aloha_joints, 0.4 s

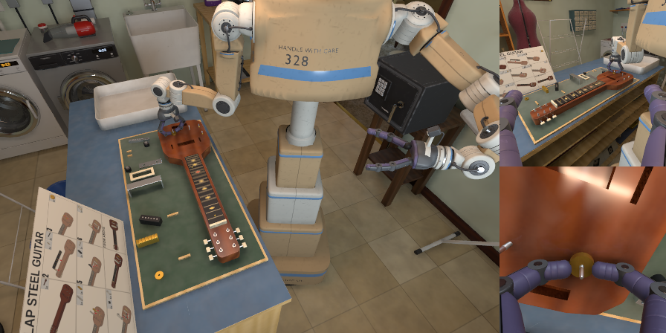R joints 0 -1 103 101 1 -100 -53, -44 -567 57, 0 0 -100, 64 -77 0, 18, tips 0 -19 129, 0 16 130. L joints 60 40 -59 70 -72 59 108, 381 129 372, -25 -97 -7, -97 25 0, 126, tips 0 75 146, 0 -74 147. Torso joints 711. Base. Camera 967 -168 888, -70 -4 -71, -5 100 -1
[1.043, 0.690, -1.024, 1.220, -1.265, 1.035, 1.879, 1.00, 0.000, 0.075, 0.146, 0.000, -0.074, 0.147, 0.000, -0.014, 1.790, 1.758, 0.014, -1.745, -0.929, 0.15, 0.000, -0.019, 0.129, 0.000, 0.016, 0.130, 0.711, 0.000, 0.000, 0.000]

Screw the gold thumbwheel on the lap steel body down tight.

[1.043, 0.690, -1.024, 1.220, -1.265, 1.035, 1.879, 1.00, 0.000, 0.075, 0.146, 0.000, -0.074, 0.147, -0.059, -0.017, 1.659, 1.748, 0.360, -1.746, -0.234, 0.03, 0.000, -0.018, 0.128, 0.000, 0.011, 0.128, 0.711, 0.000, 0.000, 0.000]
